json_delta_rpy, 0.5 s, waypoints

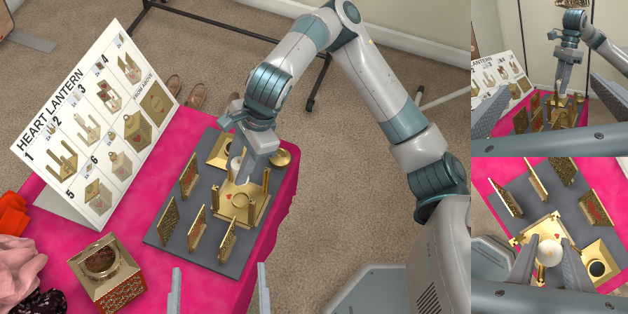R 543 -211 164, 22 11 -97, 44 -90 0, 34. L 576 84 316, 1 -100 -7, -99 -2 10, 128. Base. Camera 556 413 1150, -1 -56 -83, -100 1 1

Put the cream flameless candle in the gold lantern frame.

{"right": {"position": {"x": -1.5, "y": -2.7, "z": -79.2}, "rotation": {"roll": 0.0, "pitch": 0.6, "yaw": 1.5}, "grip": 0.19}, "left": {"position": {"x": 0.1, "y": -0.2, "z": -0.2}, "rotation": {"roll": 0.1, "pitch": -0.1, "yaw": 0.0}}, "base": {"forward": 0.3, "left": 0.0, "turn_left": 0.0}}
